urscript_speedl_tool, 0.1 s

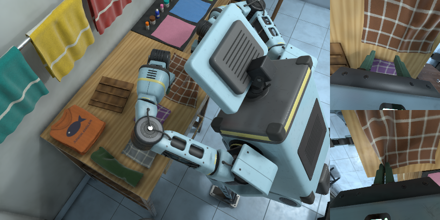R 164 953 777, 0 100 0, -91 0 42, 4. L -31 945 626, 0 100 1, 86 0 -52, 54. Base. Camera 1811, -1 88 48, 100 2 0

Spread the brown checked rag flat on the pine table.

speedl(in_tool([-0.008, -0.021, 0.061, 0.00, 0.00, 0.09]), a=5) # right
rq_move(242) # right
speedl(in_tool([0.000, 0.000, 0.000, 0.00, 0.00, 0.00]), a=5) # left
rq_move(131) # left
set_base([0.000, 0.000, 0.00])
